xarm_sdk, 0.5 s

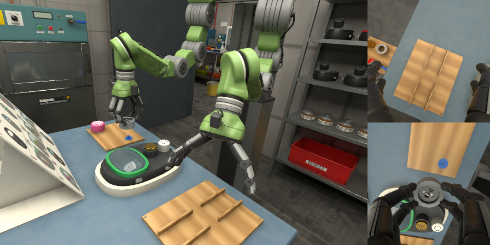R 543 -23 126, 1 0 -100, -95 -33 -1, 43, tips 19 -29 146, 18 30 146, -18 29 146, -18 -29 146. L 537 418 145, 41 20 -89, 43 -90 0, 126, tips 18 90 136, 18 -90 137, -18 -90 136, -18 90 137. Base. Camera 819 675 435, -57 -72 -39, -80 59 6
right.set_servo_cartesian([543.1, -22.9, 125.7, -179.7, -0.4, -71.0])
right.set_gripper_position(290)
right.move_thumb(18.9, -29.4, 146.0)
right.move_index(18.4, 29.6, 146.2)
right.move_middle(-18.4, 29.2, 146.0)
right.move_ring(-18.4, -28.6, 146.0)
left.set_servo_cartesian([537.1, 417.6, 145.2, 179.9, -26.9, 25.8])
left.set_gripper_position(850)
left.move_thumb(18.4, 90.4, 136.0)
left.move_index(18.4, -90.2, 136.5)
left.move_middle(-18.4, -90.2, 136.5)
left.move_ring(-18.4, 89.8, 136.6)
base.move(0.0, 0.0, 0.0)

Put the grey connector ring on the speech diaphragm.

right.set_servo_cartesian([525.4, 99.0, 122.3, -179.8, -0.1, -46.0])
right.set_gripper_position(190)
right.move_thumb(18.3, -16.3, 142.2)
right.move_index(18.4, 10.1, 140.3)
right.move_middle(-18.4, 11.0, 140.9)
right.move_ring(-18.4, -10.8, 140.9)
left.set_servo_cartesian([536.9, 417.7, 145.3, 179.9, -26.9, 25.8])
left.move_thumb(18.4, 90.4, 136.1)
left.move_index(18.4, -90.1, 136.6)
left.move_ring(-18.4, 89.8, 136.7)
